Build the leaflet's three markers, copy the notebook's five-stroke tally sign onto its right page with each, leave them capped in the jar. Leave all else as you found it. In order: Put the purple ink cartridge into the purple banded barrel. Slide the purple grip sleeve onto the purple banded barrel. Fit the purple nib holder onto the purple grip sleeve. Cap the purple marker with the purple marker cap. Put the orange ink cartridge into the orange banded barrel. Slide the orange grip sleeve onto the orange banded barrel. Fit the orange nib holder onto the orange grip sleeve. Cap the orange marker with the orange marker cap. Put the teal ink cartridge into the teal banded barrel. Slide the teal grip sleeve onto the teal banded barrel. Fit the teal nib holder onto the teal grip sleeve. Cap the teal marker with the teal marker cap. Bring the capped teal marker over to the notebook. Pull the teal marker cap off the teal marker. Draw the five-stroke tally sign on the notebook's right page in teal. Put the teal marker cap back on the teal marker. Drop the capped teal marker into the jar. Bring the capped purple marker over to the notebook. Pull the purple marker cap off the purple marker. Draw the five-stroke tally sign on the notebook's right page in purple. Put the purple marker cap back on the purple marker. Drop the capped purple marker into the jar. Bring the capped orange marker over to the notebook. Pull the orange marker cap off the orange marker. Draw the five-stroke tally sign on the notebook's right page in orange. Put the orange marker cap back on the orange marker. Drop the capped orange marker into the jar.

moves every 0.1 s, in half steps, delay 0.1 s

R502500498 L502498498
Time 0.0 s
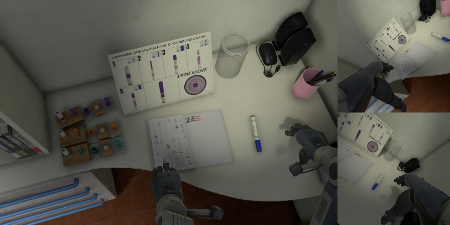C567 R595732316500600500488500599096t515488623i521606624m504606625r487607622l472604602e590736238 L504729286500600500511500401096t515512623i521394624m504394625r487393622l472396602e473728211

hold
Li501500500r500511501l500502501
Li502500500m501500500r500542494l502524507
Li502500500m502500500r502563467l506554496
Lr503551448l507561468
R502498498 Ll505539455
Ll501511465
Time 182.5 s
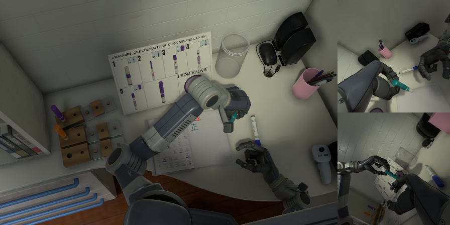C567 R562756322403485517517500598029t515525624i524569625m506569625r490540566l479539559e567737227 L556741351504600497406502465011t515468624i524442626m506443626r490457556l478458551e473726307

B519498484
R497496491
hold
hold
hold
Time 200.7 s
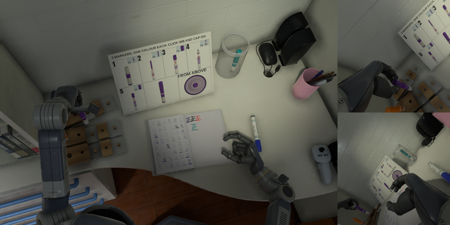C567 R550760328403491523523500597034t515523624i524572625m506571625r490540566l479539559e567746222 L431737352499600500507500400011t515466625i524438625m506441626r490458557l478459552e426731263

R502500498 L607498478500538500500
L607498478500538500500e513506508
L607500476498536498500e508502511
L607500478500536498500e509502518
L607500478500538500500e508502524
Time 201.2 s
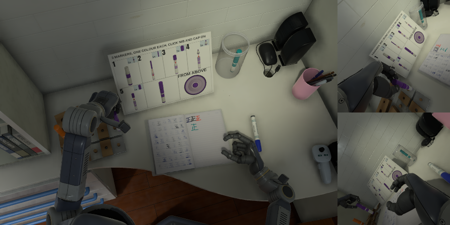C567 R550760328403491523523500597034t515523624i524572625m506571625r490540566l479539559e567746222 L460738346500600499471499404011t515466625i524438625m506441626r490458557l478459552e431734265

L607498478500538500500e507498531
L605498478500536500500e509494536
L605500478500536498500e510492540
L607500478498536498500
L605500478498536498500
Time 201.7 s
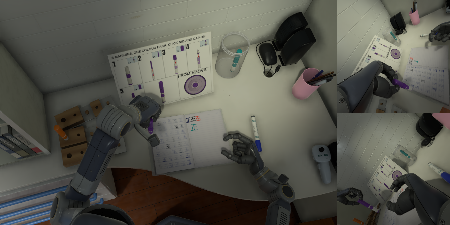C567 R550760328403491523523500597034t515523624i524572625m506571625r490540566l479539559e566746222 L492738340500600500437499422011t515466625i524438625m506441626r490458557l478459552e434732277

L605500478500538498500
L605500478502538500500
L605498478500536500500e529476563
L607498478500536498500e535474564
L605500478500536498500
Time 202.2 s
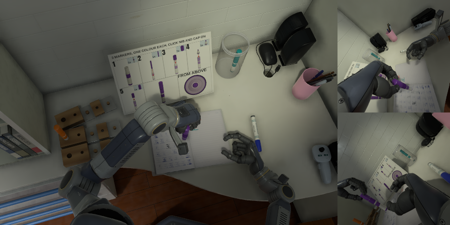C567 R550760328403491523523500597034t515523624i524572625m506571625r490540566l479539559e566746222 L518738335499600499416499446011t515466625i524438625m506441626r490458557l478459552e440728290

L596500479500534498500
L582500482500530498500
L548514489500518498500
L515526496
L498530498
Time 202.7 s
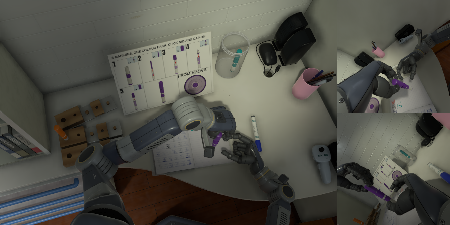C567 R550760328403491523523500597034t515523624i524572625m506571625r490540566l479539559e566746222 L541740331499600499404499471011t515466625i524438625m506441626r490458557l478459552e451723302

L496526499
L498518500
L500510500
hold
hold
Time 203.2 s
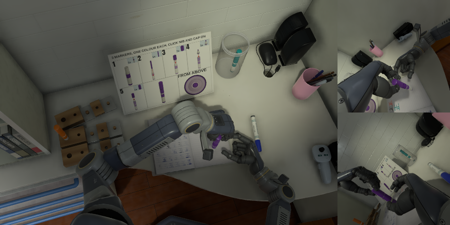C567 R550760328403491523523500597034t515523624i524572625m506571625r490540566l479539559e566746222 L541746331500600499404500471011t515466625i524438625m506441626r490458557l478459552e451726299

hold
hold
hold
L496498497
hold
hold
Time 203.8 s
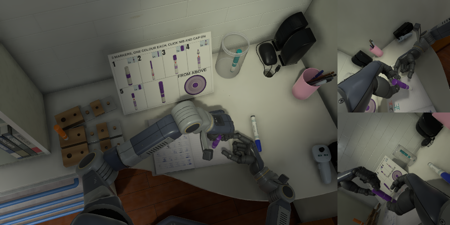C567 R550760328403491523523500597034t515523624i524572625m506571625r490540566l479539559e566746222 L540746331500600499404500471011t515466625i524438625m506441626r490458557l478459552e450726299

hold
L500500498
hold
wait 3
R484498502
R467498505500500502500
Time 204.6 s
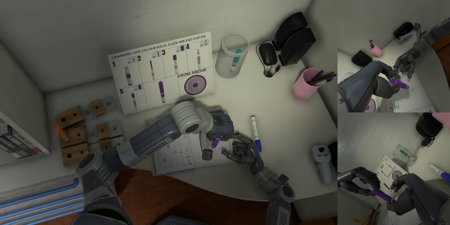C567 R550760328403491523523500597034t515523624i524572625m506571625r490540566l479539559e566746222 L540746331500600499404500471011t515466625i524438625m506441626r490458557l478459552e450727299

R459498504
R463500504498500502500
R477500503
hold
hold
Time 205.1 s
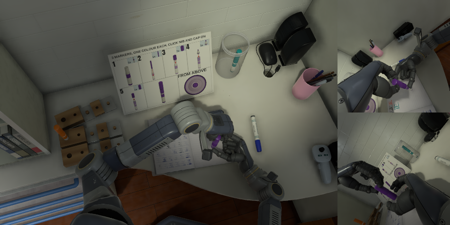C567 R542760330403490523523501597034t515523624i524572625m506571625r490540566l479539559e565746221 L540746331500600499404500471011t515466625i524438625m506441626r490458557l478459552e450727299

Rt500504500i500497500m500496500
R500498498t500505500i500496500m500495500
Rt500505500m500495500
Rt500504500i500496500m500495500
Rt500504500i500496500m500495500
Rt500504500m500495500
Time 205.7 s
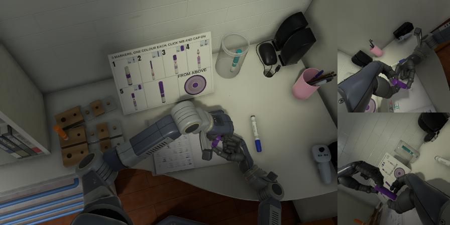C567 R542760330403490523523502597024t515528624i524567625m506566625r490540566l479539559e565746221 L540746331500600499404500471011t515466625i524438625m506441626r490458557l478459552e450727299

Rt500504500i500496500m500495500
Rt500504500i500496500m500495500
Rt500499500m500500499
Rt500501499i500501500m500498499
Rt500507498i500499500m500497499
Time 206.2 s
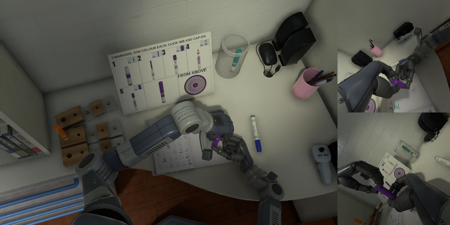C567 R542760330403490523523501597016t515530625i524562625m506561626r490540566l479539559e565746221 L540746331500600499404500471011t515466625i524438625m506441626r490458557l478459552e450727299

Rt501512497i499497499m500494498r500500497l500501498
Rt501515496i499494498m499493497l501500497
Rt501513496m499492497r500500497l501501497
Rr500500497l501501498
Rl501500498
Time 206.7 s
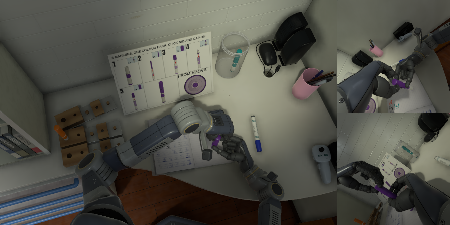C567 R542760330403490523523501597014t516533624i523562625m506560625r490540563l479540556e565746221 L540746331500600499404500471011t515466625i524438625m506441626r490458557l478459552e450727299

Rr500500497l500500498
Rt501515495i499494498m500492496l500500498 Lt501489497i499506499m500506498
Rt502522492i499490497m500488495r500501497l500500498 Lt502482494i499509497m499509496
Rt502523492l500501498 Lt503475490i498513496m499513494
Rr500501498l500501498 Lt503475490r500500499
Rt502523491m498488494r500501498 L500498498m500511495l500499499
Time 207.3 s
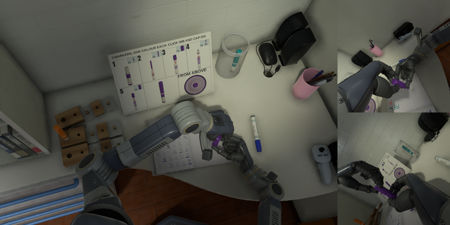C567 R542760330403490523523501597013t516533624i524561625m507560626r490541558l479541552e565746221 L540746331500600499404500471009t515465624i524439625m505442625r490458557l478459552e450727299

L500492498r500499499
L500488498
Rr500501499l500501499 L500484498
L500478498e498486516
L502456498
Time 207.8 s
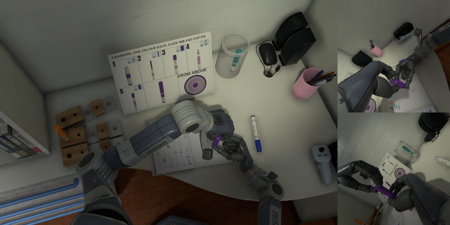C567 R542759330403490523523501597012t517533624i524562625m506560625r490542556l478541551e565746221 L540745331499600499404499471009t516464624i524438626m505442626r490457556l478458551e450726299

L500444498t502477491i497514495
L500462498
Rt500522491i498489496
L500498498
hold
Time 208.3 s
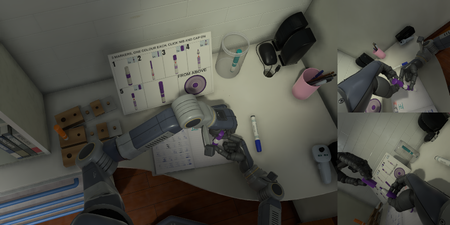C567 R542760330403490523523502597012t516533624i524562625m505560625r490543556l478542551e565746221 L541735331500600499404500471009t516464624i524438626m505442626r490457556l478458551e451721305

hold
hold
R499498504498494488500t500521492i498491497 L488482510t501479492m500510495
R498498510496488473500t500519493i498492497m500490495 L476464525t501481493i498513496m500509496
R497498518495482457500t500517494i499493498m500490496 L467452533t501483494i498512496m500508496
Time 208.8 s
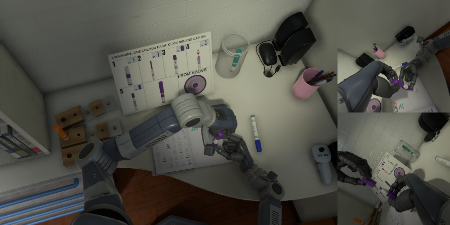C567 R542760331402497520520501598013t515533624i523561625m505560625r490543556l478542551e569746222 L539733333500600499404500471009t516464624i524438626m505442626r490457556l478458551e450719306

R496498524492480446500t500516495m500491496 L462446537i498511496
R496496528495476439500t500515495i499494498 L462442539t500484494i498510496m500507496
R494496527498474435500m500491496e615476564 L464444537t500484495m500507497
R490498527500474433500t500515495e609462578 L471456530t500485495m500506497
R490498527503476432500t500514496m500492497 L479470519t501485495i498509497
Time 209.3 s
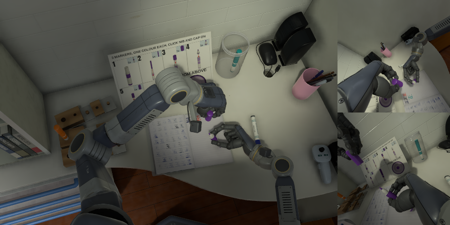C567 R541762336410543501501500600013t515533624i523561625m506560625r490543556l478542551e591744232 L530720342500600499404500471009t515465624i525439625m505442625r490457556l478458551e447712310

R488498526506476432500 L488482510
R486500526510474433500 L493490503
R486502524514474433500
R486502524516474436500
R484502522520476436500i500495499e502450581
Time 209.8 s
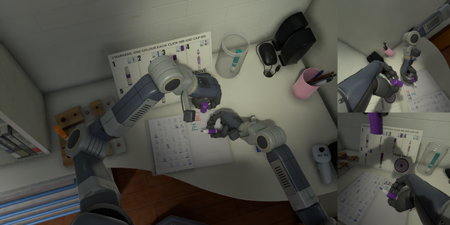C567 R539764344455589489476500597013t515532624i523561625m506560626r490543556l478542551e607731256 L527715346500600499404500471010t515465625i525439625m505442625r490457556l478458551e446709312

R486504522524476437500
R487506520528474438500
R487508518530474440500 Lt502485495
R485510518534474440500
R487512518535474443500
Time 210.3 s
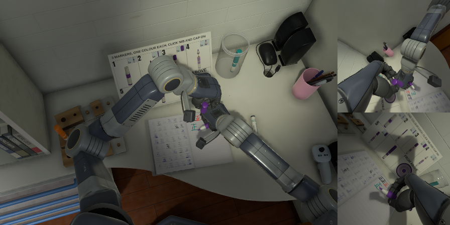C567 R538766351514599507454500589013t515533624i524561625m506560626r490543556l478542551e604720274 L527715346500600499404499471010t515465625i525439625m505442625r490457556l478458551e446709312

R489512517539474443500e473486528
R491512517541476448500e474490522
R492512515540478454500e476498514
R494512513537478459500
R496510510529482468500
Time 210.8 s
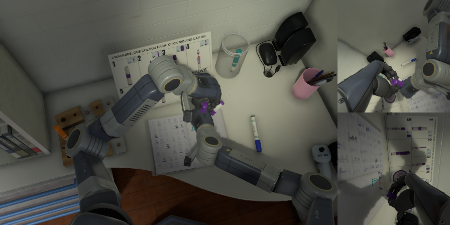C567 R536769358553571547434499575013t515533624i524561625m506560626r490543556l478542551e597717281 L527715346500600499404500471010t515465625i525439625m505442625r490457556l478458551e446709312

R497506506519488479500
hold
hold
R500498498502500500500
hold
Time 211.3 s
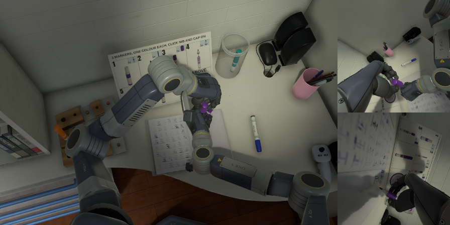C567 R535770360558553562427500569013t515533624i524561625m506560626r490543556l478542551e594718282 L527715346500600499404500471010t515465625i525439625m505442625r490457556l478458551e446709312

hold
Lt502485495m501505498
hold
R502500498
R504500499
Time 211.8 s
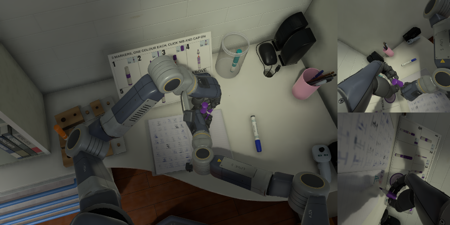C567 R535770360558553562427500569013t515533624i524561625m506560626r490543556l478542551e594718282 L527715346500600499404500471010t515465625i525439625m506441625r490457556l478458551e446709312

hold
hold
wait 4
R503506496
R505512497
R508514499498500498500
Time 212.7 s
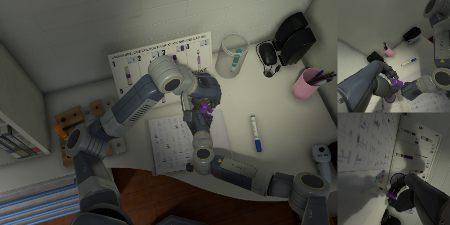C567 R536771360558553562427500569013t515533624i524561625m506560626r490543556l478542551e594718281 L527715346500600499404500471010t515465625i525439625m507441625r490457556l478458551e446709312

R510512504
R506506503500500500500
hold
Lt503485495i497509497
Rt502513496i499495498m500491496
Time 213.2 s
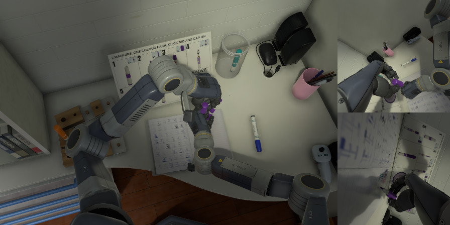C567 R537773361559553562427501569013t514533624i524561625m506561626r490543556l478542551e594719281 L527715346500600499404500471010t515465625i525439625m507441625r490457556l478458551e446709312

hold
Lt501489497i498508498m499504499r499500499
hold
Lm500503499
hold
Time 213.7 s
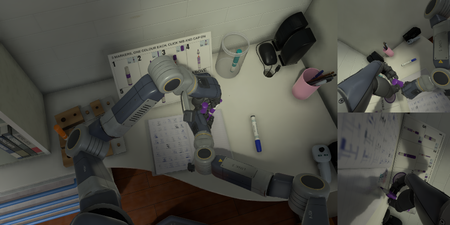C567 R537773361558553562427501569013t515532624i524561625m507560626r490543556l478542551e594719281 L527715346500600499404500471010t517466625i523438626m506442626r490457556l478458551e446709312

hold
R510498500
R522498501
R526498502
R522498501 Lt499489496i499508497
